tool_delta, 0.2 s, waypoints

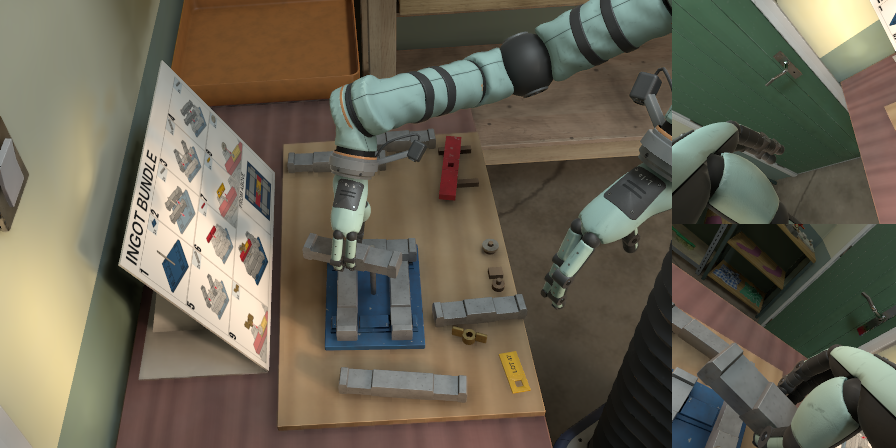R -22 807 681, -1 100 -3, -32 -3 -95, 25, tips 13 20 104, 18 57 105, 4 57 105. L 208 560 446, 0 100 0, 84 0 54, 81, tips 13 10 103, 18 -89 104, 3 -90 105. Base. Camera 962, -4 74 67, 100 5 0

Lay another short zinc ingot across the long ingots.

R519509510500501481485t502524492i499485495m500493497 L500501500500500500500 B500500500
